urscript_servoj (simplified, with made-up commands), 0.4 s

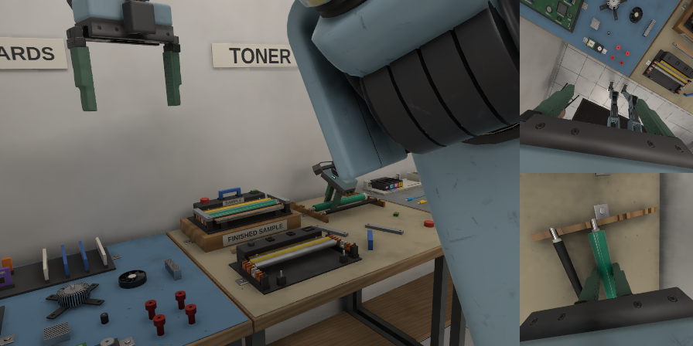R joints 110 53 -122 79 -105 42 -36, 596 -448 30, 38 -11 -92, 88 -25 39, 23. L joints -3 139 36 107 133 -80 38, 426 284 387, 0 0 -100, 0 -100 0, 110. Torso joints 458. Base. Camera -39 533 384, 68 -70 -21, -73 -69 -5
right: servoj([1.9179, 0.9328, -2.1329, 1.3789, -1.8347, 0.7346, -0.6351])
right: rq_move(201)
left: servoj([-0.0574, 2.4259, 0.6230, 1.8661, 2.3206, -1.3954, 0.6715])
left: rq_move(0)
set_torso([0.458])
set_base([0.000, 0.000, 0.0000])

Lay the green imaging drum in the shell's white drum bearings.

right: servoj([1.9281, 0.9392, -2.1304, 1.3887, -1.8331, 0.7454, -0.6376])
right: rq_move(216)
set_base([0.000, 0.000, -0.0001])
